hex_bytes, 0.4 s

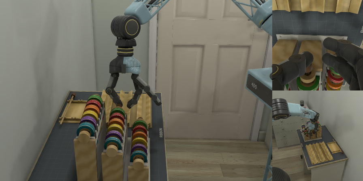R -41 589 1088, -2 97 -24, 100 0 -6, 15, tips 0 -20 176, 30 18 178, 0 18 178, -30 125 157. Base. Camera 727, 0 44 90, 100 0 0

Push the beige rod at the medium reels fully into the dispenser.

76A80681D800800800E3B800800800800800800800800800800800800800800800
